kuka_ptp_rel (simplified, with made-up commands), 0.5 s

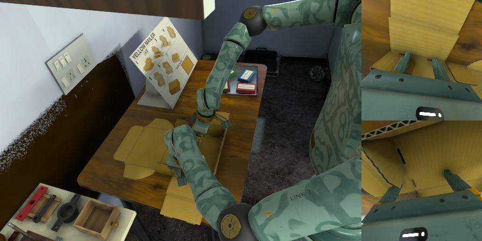R joints 90 10 -124 78 90 -59 96, 519 -60 16, 21 0 -98, -1 100 0, 109. L joints 58 25 -69 80 87 -101 -8, 500 130 23, 0 -5 -100, 100 2 0, 55. Torso joints 320. Base. Camera 295 527 730, 32 -64 -70, -93 -33 -13

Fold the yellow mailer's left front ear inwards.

R: GRIP(110.0)
L: PTP_REL {A1 -3.97, A2 0.55, A3 1.95, A4 5.60, A5 -0.89, A6 6.39, A7 -0.58}
L: GRIP(55.0)
